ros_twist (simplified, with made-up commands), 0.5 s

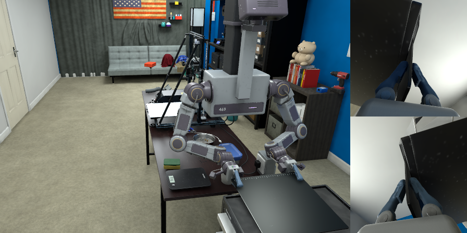R 412 -118 182, 99 0 -15, -15 0 -99, 4. L 413 152 182, 99 0 -16, 16 0 99, 4. Base. Camera 1251 -546 858, -91 17 -38, 18 98 1

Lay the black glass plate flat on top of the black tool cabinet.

right_twist: {linear: {x: 0.001, y: 0.000, z: -0.002}, angular: {x: 0.01, y: 0.01, z: 0.00}}
right_gripper: {position: 0.000}
left_twist: {linear: {x: 0.000, y: 0.000, z: -0.004}, angular: {x: -0.01, y: 0.02, z: 0.00}}
left_gripper: {position: 0.000}
cmd_vel: {linear: {x: 0.000, y: 0.000}, angular: {z: 0.000}}
